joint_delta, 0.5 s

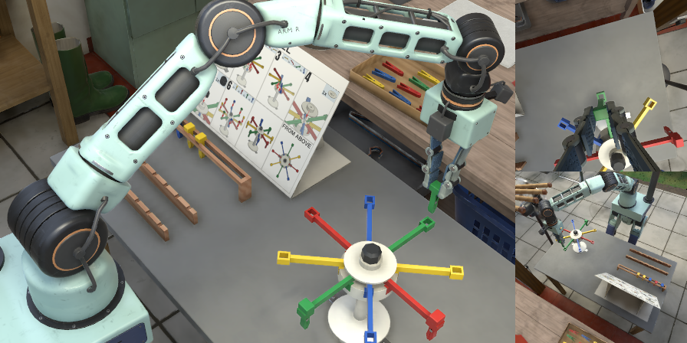R joints -4 50 -43 62 32 79 -38, 622 -183 283, 0 0 -100, 8 -100 0, 20. Torso joints 393. Base. Camera -121 -688 1152, 41 57 -71, 82 -58 0

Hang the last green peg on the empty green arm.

R496510510538505455495480 B500500500
